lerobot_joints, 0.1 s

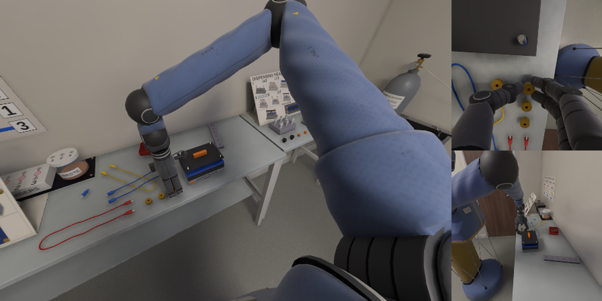R joints 112 20 -113 123 -66 9 4, 590 1 36, 0 0 -100, -99 -11 0, 12, tips 0 -17 176, 15 16 178, -15 19 178. Torso joints 617. Base. Camera 134 -37 591, 69 -29 -66, -39 -92 0
{"j1.pos": 111.9, "j2.pos": 19.8, "j3.pos": -113.5, "j4.pos": 122.6, "j5.pos": -66.3, "j6.pos": 9.0, "j7.pos": 4.3, "grip.pos": 8, "thumb_x.pos": 0.0, "thumb_y.pos": -17.3, "thumb_z.pos": 176.2, "index_x.pos": 15.2, "index_y.pos": 15.6, "index_z.pos": 177.9, "middle_x.pos": -15.2, "middle_y.pos": 19.2, "middle_z.pos": 177.8, "t1.pos": 617.4, "forward.pos": 0.0, "left.pos": 0.0, "turn_left.pos": 0.0}

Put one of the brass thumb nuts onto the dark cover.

{"j1.pos": 114.6, "j2.pos": 20.1, "j3.pos": -112.3, "j4.pos": 123.0, "j5.pos": -66.7, "j6.pos": 12.1, "j7.pos": 3.6, "grip.pos": 0, "thumb_x.pos": 0.0, "thumb_y.pos": -5.6, "thumb_z.pos": 171.8, "index_x.pos": 15.2, "index_y.pos": 6.5, "index_z.pos": 174.6, "middle_x.pos": -15.2, "middle_y.pos": 10.1, "middle_z.pos": 175.1, "t1.pos": 618.5, "forward.pos": 0.0, "left.pos": 0.1, "turn_left.pos": 0.0}
